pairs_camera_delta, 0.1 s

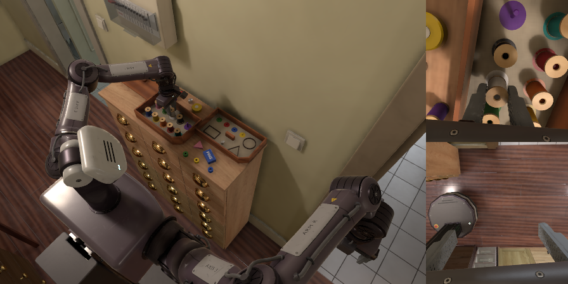R 336 275 781, 2 56 83, 80 48 -35, 110. L -192 -146 1359, 3 57 82, -55 70 -46, 27. Base. Camera 1087, -2 -56 -83

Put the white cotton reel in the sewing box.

R: position x=+0 y=+0 z=+0 rotation rx=+0.0 ry=+0.0 rz=+0.0 | L: position x=+0 y=+5 z=+8 rotation rx=+0.0 ry=+0.1 rz=+0.0 grip=-3 | base forward=+0 left=+0 turn_left=+0.0
